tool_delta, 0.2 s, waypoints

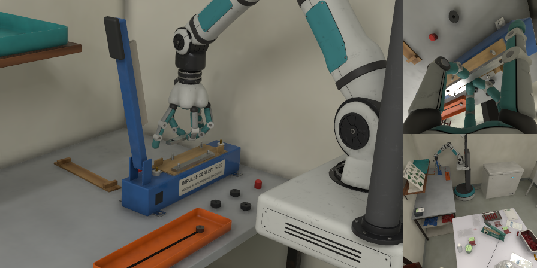R -8 579 1610, 0 100 0, 80 0 -60, 14, tips 0 -16 132, 100 -32 140, 7 12 133, -8 12 133, -89 -29 145. Base. Camera 1498, 2 33 94, 100 -5 0

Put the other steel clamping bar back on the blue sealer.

R500501514500500501487t500510492i500500500m499489493r501489492l500500500 B500500500
